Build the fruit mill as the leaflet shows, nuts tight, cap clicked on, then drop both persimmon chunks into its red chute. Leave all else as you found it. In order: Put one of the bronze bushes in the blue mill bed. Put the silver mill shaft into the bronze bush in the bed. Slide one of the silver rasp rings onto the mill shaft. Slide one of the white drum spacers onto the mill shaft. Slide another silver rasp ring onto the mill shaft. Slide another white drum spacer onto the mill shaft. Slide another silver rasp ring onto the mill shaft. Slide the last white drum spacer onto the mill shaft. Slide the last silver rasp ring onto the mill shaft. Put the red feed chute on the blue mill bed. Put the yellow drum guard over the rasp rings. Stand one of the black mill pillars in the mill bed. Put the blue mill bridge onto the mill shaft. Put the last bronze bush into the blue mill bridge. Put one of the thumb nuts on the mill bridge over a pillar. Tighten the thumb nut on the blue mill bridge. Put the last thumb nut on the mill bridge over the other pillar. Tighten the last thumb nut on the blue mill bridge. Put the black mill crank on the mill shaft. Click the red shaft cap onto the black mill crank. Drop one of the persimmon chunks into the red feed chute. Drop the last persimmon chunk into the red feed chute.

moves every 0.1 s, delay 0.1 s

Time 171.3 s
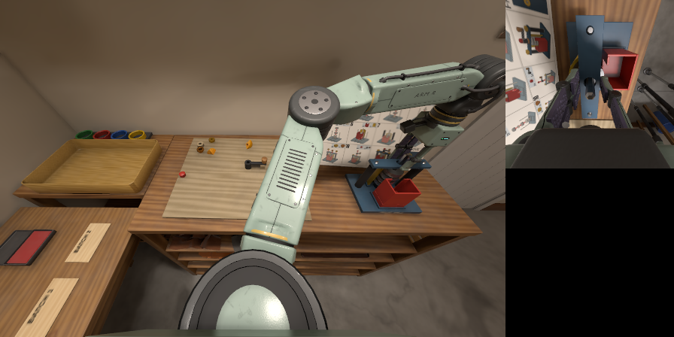C548 R618595342500600501498501400034e529548327 E500549

R500504499
R500503500
R500501500
hold
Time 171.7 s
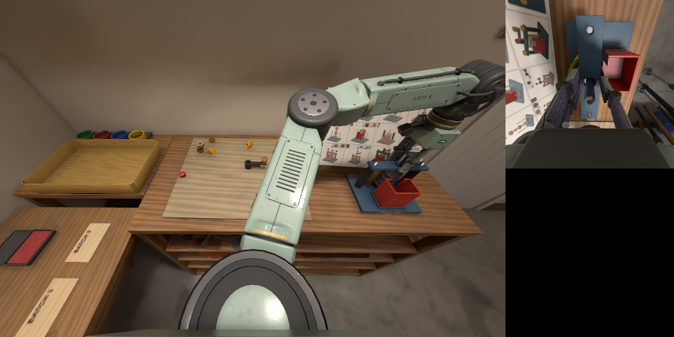C548 R618597341500600500498500400034e529549328 E500549

hold
R500499500
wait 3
R500500500500500500512
hold
hold
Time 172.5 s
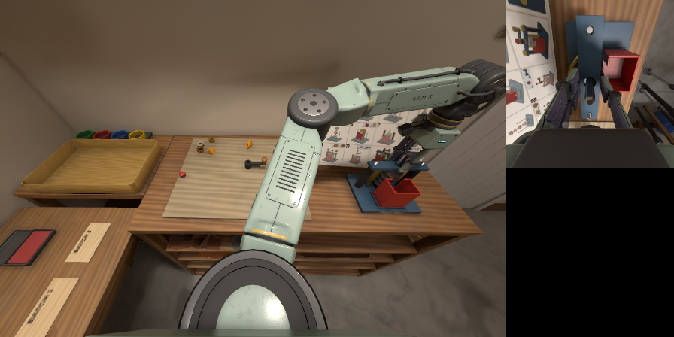C548 R618597341500600500498500400035e529549328 E500549

hold
hold
hold
R499491500
R495481502
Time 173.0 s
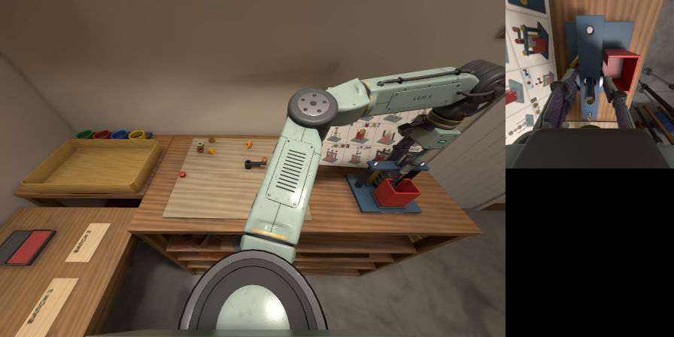C548 R618597341500600500498500400046e529549328 E500549

R483473505
R468472509500498501500e473483502
R455480513500491500500e459485506
R448490514500483500500e451490507
